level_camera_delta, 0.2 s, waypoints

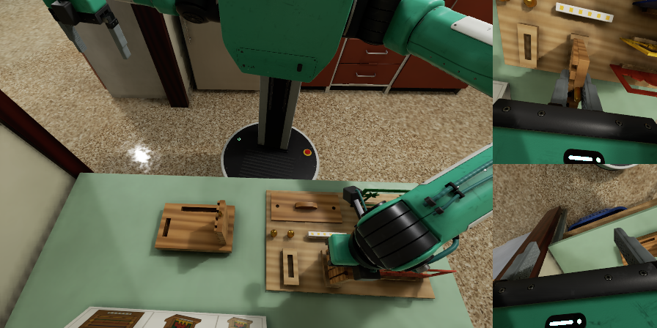R -347 320 527, 0 100 0, 97 0 -25, 110. L 195 531 90, 0 100 1, 100 0 -4, 18. Base. Camera 656, -2 85 53, 100 2 0

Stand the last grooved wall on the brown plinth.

R500500501 L499456500500509500482 B500500500
